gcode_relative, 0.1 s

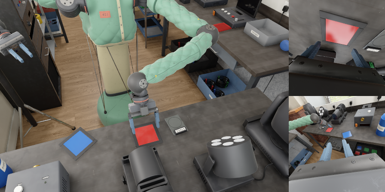R 533 -465 287, 76 54 -37, 54 -83 -10, 34. L 910 -27 60, 50 -1 -87, 2 100 0, 100. Camera 1395 -175 788, -67 20 -72, 30 95 -2

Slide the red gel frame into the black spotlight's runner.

T1 G91 G1 X-0.1 Y-0.1 Z0.0
T2 G91 G1 X0.4 Y0.0 Z-3.2
